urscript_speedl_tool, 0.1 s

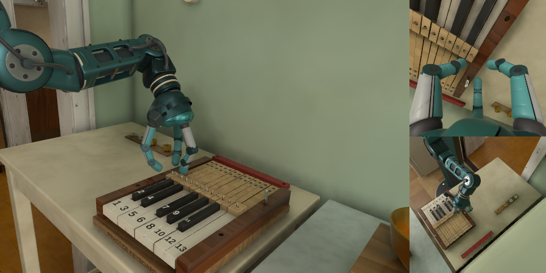R -55 288 625, 5 100 -6, -75 8 66, 42, tips 0 -33 153, 24 14 153, -24 14 152. Base. Camera 358, 2 33 94, 100 -6 0

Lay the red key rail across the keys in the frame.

speedl(in_tool([0.001, -0.009, -0.127, 0.00, 0.01, 0.09]), a=5)
rq_move(175)
set_thumb([0.000, 0.000, 0.000])
set_index([0.042, 0.027, 0.002])
set_middle([-0.048, 0.029, 0.001])
set_base([0.000, 0.000, 0.00])
